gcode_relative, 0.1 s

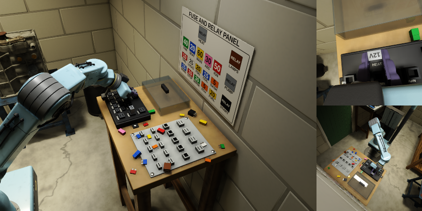R 657 253 908, 73 1 -68, 1 -100 0, 21. Base. Camera 425 -567 1509, 31 71 -63, 92 -40 0

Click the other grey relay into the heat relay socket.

G91 G1 X0.0 Y0.0 Z0.0 A0.0 B0.0 C0.0 S36.4
